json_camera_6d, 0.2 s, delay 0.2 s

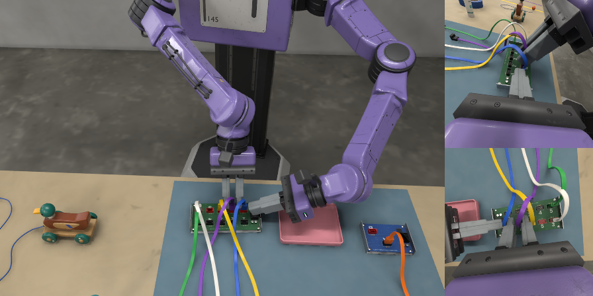R 23 119 825, 1 95 31, -100 2 -1, 17. L 74 135 831, -91 29 29, -2 -73 68, 0. Camera 1531, -1 -69 -72
{"right": {"position": [0.023, 0.119, 0.825], "rotation": [0.013, 0.309, -0.951, -1.000, 0.016, -0.008], "gripper": 0.017}, "left": {"position": [0.074, 0.135, 0.831], "rotation": [-0.415, -0.614, -0.672, -0.015, -0.733, 0.680], "gripper": 0.000}}

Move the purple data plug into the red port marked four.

{"right": {"position": [0.004, 0.094, 0.845], "rotation": [0.015, 0.332, -0.943, -1.000, 0.018, -0.009], "gripper": 0.017}, "left": {"position": [0.076, 0.131, 0.828], "rotation": [-0.442, -0.599, -0.668, -0.016, -0.739, 0.673], "gripper": 0.000}}
